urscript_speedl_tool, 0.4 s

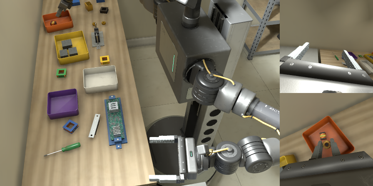R -521 966 1493, -59 81 2, 4 0 100, 26. L 32 721 368, -100 7 4, 4 1 100, 110. Base. Camera 1049, -1 76 65, 100 1 0

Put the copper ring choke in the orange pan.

speedl(in_tool([-0.071, 0.000, 0.094, 0.00, 0.00, 0.00]), a=5) # right
rq_move(254) # right
speedl(in_tool([0.000, 0.000, 0.000, 0.00, 0.00, 0.00]), a=5) # left
rq_move(0) # left
set_base([0.000, 0.000, 0.000])
